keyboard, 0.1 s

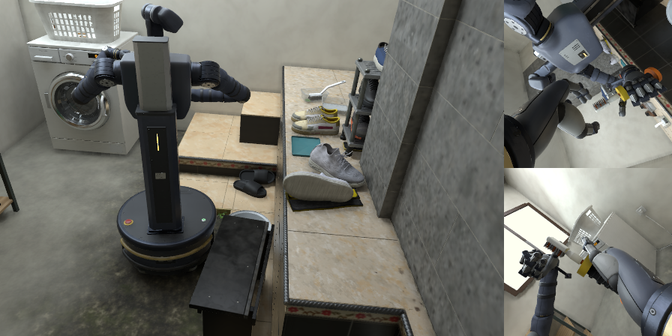R -520 710 2024, -99 -12 -10, -9 -12 99, 0, tips 66 96 78, 21 47 90, 5 41 84, -11 40 80, -29 46 72. L -544 608 2034, 96 2 27, -28 3 96, 50, tips 15 -14 124, 23 -79 125, 6 -79 125, -10 -40 66, -22 -39 60. Base. Camera 1564, 3 53 85, 100 -6 0

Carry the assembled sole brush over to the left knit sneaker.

L> x1 B 2 0 0.2
